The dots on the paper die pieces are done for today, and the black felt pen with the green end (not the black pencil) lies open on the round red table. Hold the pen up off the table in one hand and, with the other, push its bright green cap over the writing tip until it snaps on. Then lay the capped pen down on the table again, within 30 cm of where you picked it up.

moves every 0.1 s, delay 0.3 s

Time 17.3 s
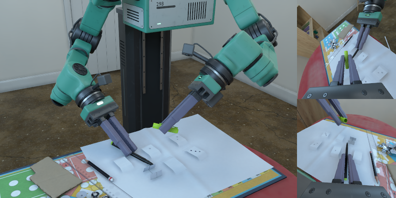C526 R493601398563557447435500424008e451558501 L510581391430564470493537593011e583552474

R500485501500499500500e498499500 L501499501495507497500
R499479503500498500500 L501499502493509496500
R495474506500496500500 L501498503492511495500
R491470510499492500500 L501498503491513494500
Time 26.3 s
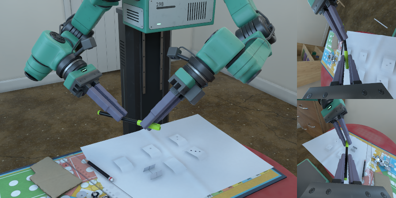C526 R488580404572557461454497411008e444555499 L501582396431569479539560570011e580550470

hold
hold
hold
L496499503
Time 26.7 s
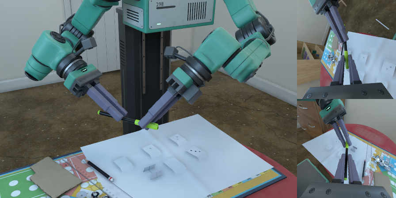C526 R488580404572557461454497411008e444555499 L500582397431569478537560571011e580550470

L492499505
L489499507
L488498508
L490498507
hold
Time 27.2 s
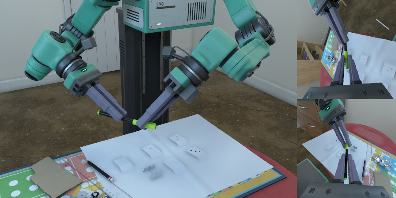C526 R488580404572558461454497411008e443555499 L498582398432570477537560571011e579550470

hold
L497498503
L501498501
L505499499
L507499498
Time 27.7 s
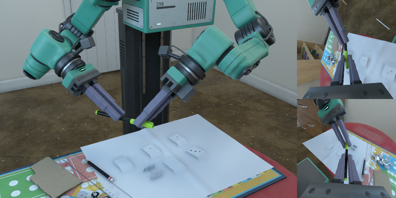C526 R487580404571558461454497411008e443555499 L497582398432570476537560571011e579550470

L505499498
hold
hold
L503499500
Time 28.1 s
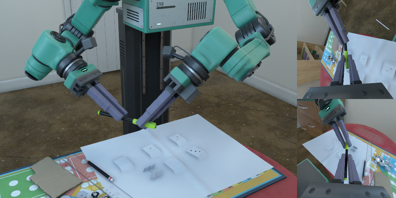C526 R489580404572557461454497411008e444555499 L498582398431569478537560571011e580550470

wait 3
L502499500500500500515
hold
hold
L502499500
L502498501
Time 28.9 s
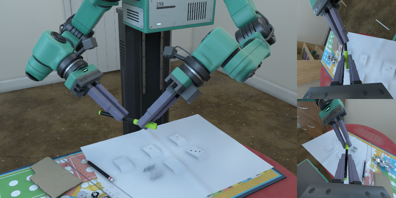C526 R489580404572557461454497411008e444555499 L499582397431569478537560571011e580550470

L502497502
R501500501500501500500 L504494503
R501502500500502500500 L506492505
R502508499500504499500 L509488506
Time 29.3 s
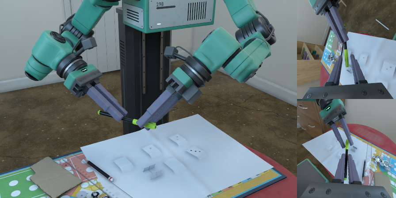C526 R488580404572557461454497411008e444555499 L500582397431569478537560571026e580550470

R503515498501507499500 L511484507
R504522497501510499500 L514481507
R504527496501510499500 L516477506
R503528497501508499500 L518476506
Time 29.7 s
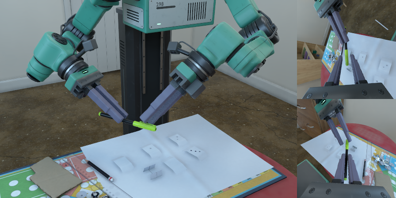C526 R489583403571556458450498413008e446556501 L502578399431569478537560571026e584549471

R502526499 L518478505e510496503
R501520501500502500500 L515480504500500500540
R500514501 L512484503500500500540
R500509501 L509488502500500500540
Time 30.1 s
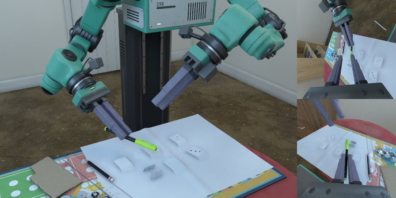C526 R490595402566556450440500420008e453558503 L509569401431569478537560571026e590547472

R500504501 L506492502500500500537
R500501501 L503495501
hold
L500499501
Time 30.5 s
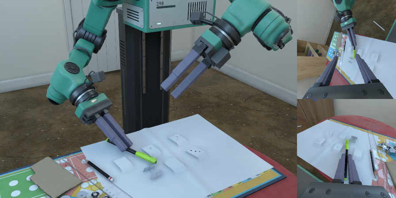C526 R491600402566556450439500421008e454559503 L514563402431569477537560571066e592546473

hold
hold
hold
hold
R500500500500500500510
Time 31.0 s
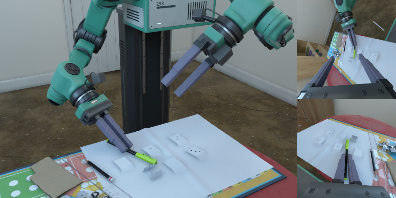C526 R491601402566556450439500421008e454559503 L515562402431569477537560571080e592545473

R500500500500500500508
hold
R500499501
R500497501
R499493502
R496485504
R491476508
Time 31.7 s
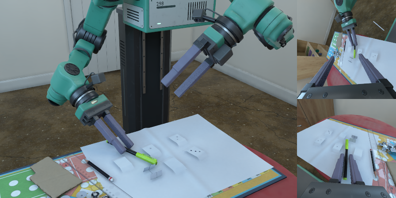C526 R490601402566556450439500421016e454559503 L515562402431569477537560571080e592545473

R484471513500500500540e496489512
R479469518500500500540e499487515
R480473517500500500540e505492512
R486481512500499500540e508499507
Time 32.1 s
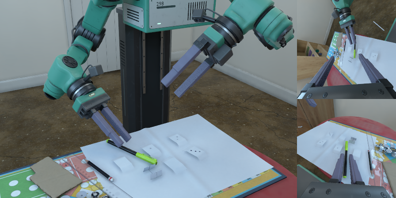C526 R488595403566556450439500421016e452556505 L515562402431569477537560571080e592545473

R493489507499499500525e505500503
R497496503
R499499502500500499500
hold
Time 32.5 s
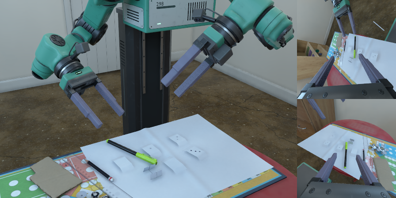C526 R480584409565557450439500421067e454553510 L515562402431569477537560571080e592546473

R500499501500500500500
hold
hold
hold
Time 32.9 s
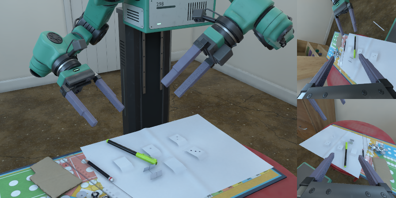C526 R479583410566556450439500420080e454553510 L515562402431569477537560571080e592546473

hold
hold
hold
hold
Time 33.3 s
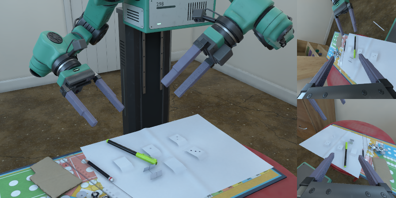C526 R479583410566556450439500420080e454553510 L515562402431569477537560571080e592546473

hold
hold
hold
hold
